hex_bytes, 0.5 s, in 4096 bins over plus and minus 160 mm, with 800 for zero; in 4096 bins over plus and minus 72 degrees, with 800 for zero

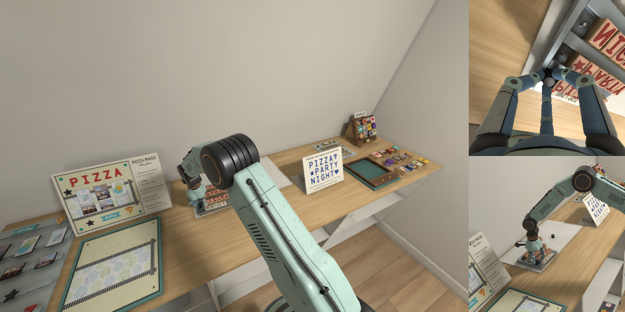R -175 689 481, 4 100 4, 93 -5 35, 18, tips 0 -13 149, 16 9 147, -16 9 147. Base. Camera 736, 0 62 79, 100 0 0

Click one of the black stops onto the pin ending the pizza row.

8017FD7FB800800800C8780072A7F384B8328077AC82E806800800800
